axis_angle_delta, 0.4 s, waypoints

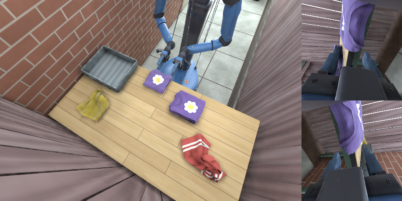R 411 -82 7, 98 0 -18, 18 1 98, 60. L 412 55 6, 98 0 -18, -18 0 -98, 60. Base. Camera 1095 271 977, -34 -23 -91, -50 86 -3

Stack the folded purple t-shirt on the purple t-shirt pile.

right position: 1.1 0.0 -0.4; gripper: 9.0
left position: 1.2 0.0 -0.3; rotation: 0.02 0.92 0.39 0.1; gripper: 9.0
base: 0.0 0.0 0.0
